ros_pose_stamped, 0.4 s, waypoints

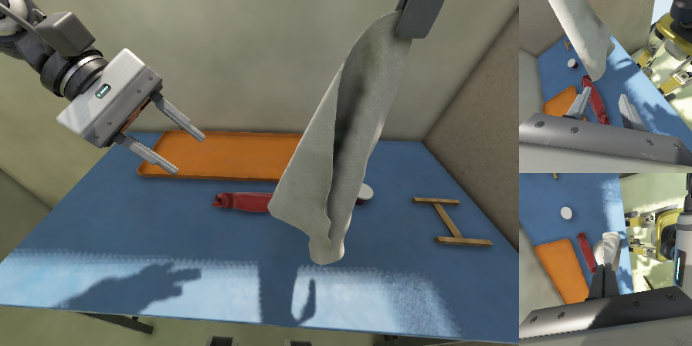R 309 -102 439, 0 0 -100, -100 1 0, 2. L 340 125 281, -8 -69 -72, -69 56 -46, 50. Base. Camera 121 4 460, 70 3 -71, 4 -100 0
right_pose: {position: {x: 0.3094, y: -0.1020, z: 0.4390}, orientation: {x: -0.703, y: 0.711, z: 0.002, w: 0.001}}
right_gripper: {position: 0.0019}
left_pose: {position: {x: 0.3405, y: 0.1249, z: 0.2805}, orientation: {x: 0.330, y: -0.866, z: 0.333, w: 0.176}}
left_gripper: {position: 0.0505}
base: {forward: 0.0000, left: 0.0000, turn_left: 0.000}

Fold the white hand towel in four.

right_pose: {position: {x: 0.3085, y: -0.1075, z: 0.4400}, orientation: {x: -0.703, y: 0.711, z: 0.002, w: 0.000}}
right_gripper: {position: 0.0002}
left_pose: {position: {x: 0.3469, y: 0.1170, z: 0.2563}, orientation: {x: 0.398, y: -0.797, z: 0.356, w: 0.283}}
base: {forward: -0.0005, left: 0.0000, turn_left: 0.000}
